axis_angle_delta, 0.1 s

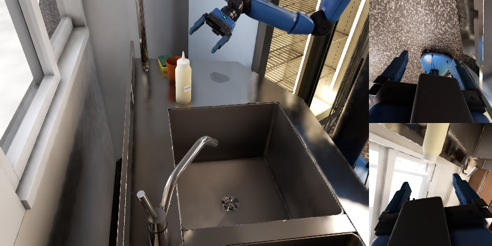R 444 -660 516, 89 -30 -35, 14 89 -43, 94. L 683 216 540, 0 0 -100, 0 -100 0, 94. Camera 1369 -288 961, -69 -33 -64, -43 90 0

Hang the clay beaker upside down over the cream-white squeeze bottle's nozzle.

right position: -2.6 -3.5 0.1; rotation: 0.49 -0.45 -0.75 14.7
left position: 0.0 0.0 0.0
